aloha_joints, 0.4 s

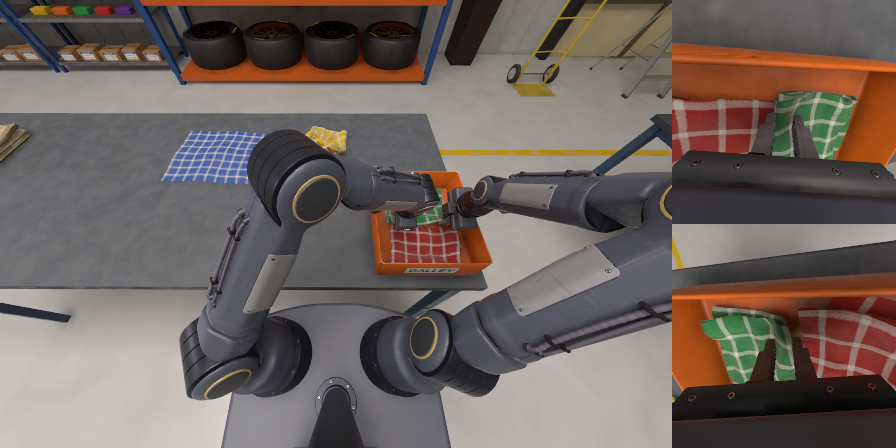R joints 19 13 -3 119 -18 24 -100, 429 -337 868, 35 5 -94, -94 1 -35, 19. L joints -55 57 -3 84 -35 45 -15, 428 -192 868, 34 -5 -94, 94 0 35, 20. Torso joints 453. Base. Head 0 58. Camera 41 -2 1452, 53 0 -85, 0 -100 0
[-0.955, 1.001, -0.048, 1.462, -0.605, 0.786, -0.255, 0.18, 0.324, 0.235, -0.045, 2.069, -0.311, 0.415, -1.745, 0.18, 0.453, 0.000, 0.000, 0.000, -0.001, 1.011]

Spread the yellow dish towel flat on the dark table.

[-0.890, 0.996, 0.036, 1.437, -0.516, 0.868, -0.334, 0.18, 0.286, 0.234, -0.066, 2.046, -0.351, 0.565, -1.691, 0.18, 0.453, 0.000, 0.000, 0.000, -0.002, 1.011]
